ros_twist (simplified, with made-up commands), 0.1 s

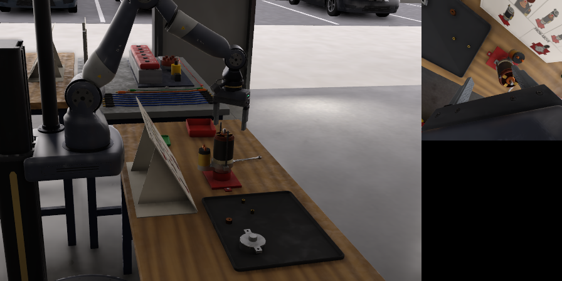R 519 -77 244, -1 0 -100, -77 64 1, 88. Base. Camera 40 -1538 783, 26 90 -36, 97 -26 4

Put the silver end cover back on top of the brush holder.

twist: {linear: {x: -0.021, y: -0.222, z: -0.070}, angular: {x: 0.02, y: 0.00, z: 0.00}}
gripper: {position: 0.088}
cmd_vel: {linear: {x: 0.000, y: 0.000}, angular: {z: 0.00}}
